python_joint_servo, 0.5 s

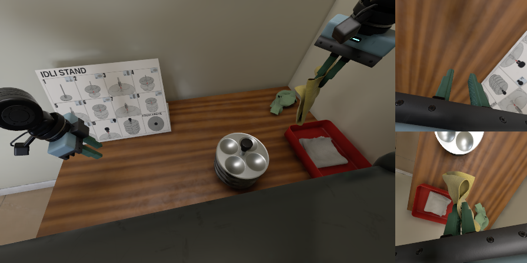R joints 132 71 -90 113 102 -104 98, 417 -376 335, 7 0 -100, 82 57 6, 5. L joints 128 57 -122 114 100 -57 -30, 450 247 145, 5 -25 -97, 99 16 1, 29. Torso joints 459. Base. Camera 153 -14 567, 58 -12 -80, -20 -98 0
right.servo_j([2.299, 1.243, -1.563, 1.967, 1.784, -1.807, 1.719])
right.gripper.move(0.005)
left.servo_j([2.239, 0.986, -2.136, 1.983, 1.748, -1.001, -0.526])
left.gripper.move(0.029)
torso.move(0.459)
base.move(0.000, 0.000, 0.000)

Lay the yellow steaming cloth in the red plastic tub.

right.servo_j([2.233, 1.462, -1.576, 1.972, 1.716, -1.818, 1.751])
right.gripper.move(0.000)
left.servo_j([2.238, 0.985, -2.137, 1.982, 1.748, -1.001, -0.527])
